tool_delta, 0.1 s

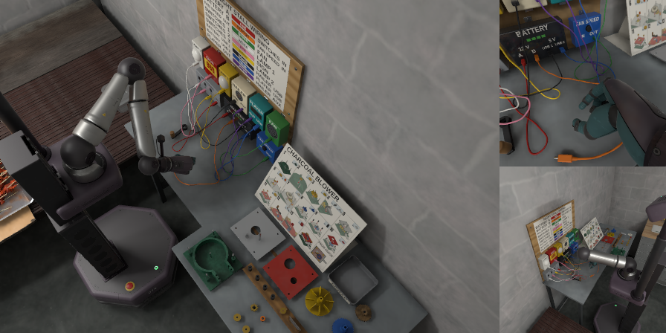R -244 1567 941, 1 78 62, 99 7 -10, 10, tips 15 29 124, 16 64 125, 6 44 74, -10 40 66, -21 39 59. Base. Camera 1634, 1 87 50, 100 -1 0

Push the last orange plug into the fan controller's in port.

R483470504510499481499t500500500i500500500m500500500r500500499l500500500 B500500500
